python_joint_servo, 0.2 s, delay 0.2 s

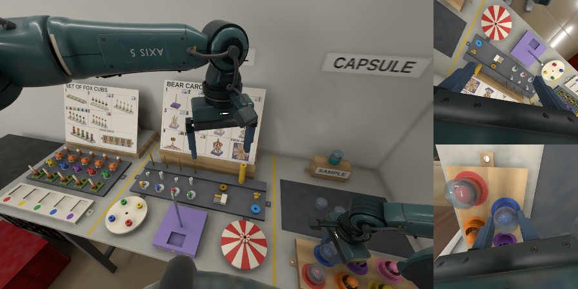R joints 44 86 -89 123 -121 56 -34, 255 -375 53, 0 -1 -100, 99 -15 0, 43. L joints 111 1 -96 83 -69 87 -100, 409 -77 361, 0 0 -100, 0 100 0, 110. Torso joints 495. Base. Head -10 40. Camera 113 -15 629, 75 -13 -64, -17 -98 0
right.servo_j([0.768, 1.508, -1.552, 2.153, -2.119, 0.984, -0.597])
right.gripper.move(0.043)
left.servo_j([1.934, 0.023, -1.673, 1.453, -1.199, 1.526, -1.739])
left.gripper.move(0.110)
torso.move(0.495)
base.move(0.000, 0.000, 0.000)
head.move(-0.174, 0.698)

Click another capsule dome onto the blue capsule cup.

right.servo_j([0.756, 1.489, -1.559, 2.128, -2.130, 0.968, -0.595])
right.gripper.move(0.033)
left.servo_j([1.933, 0.018, -1.674, 1.445, -1.199, 1.527, -1.742])
head.move(-0.176, 0.698)
